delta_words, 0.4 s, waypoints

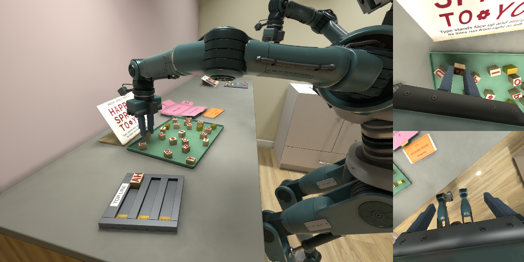R 335 61 919, 0 100 0, 64 0 77, 110. L -165 290 588, -1 100 0, 57 1 82, 23. Base. Camera 338, 1 43 90, 100 -3 0

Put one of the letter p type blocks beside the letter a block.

R right 0 L right 7 up 23 near 74 cw 16 close 11 B500500500
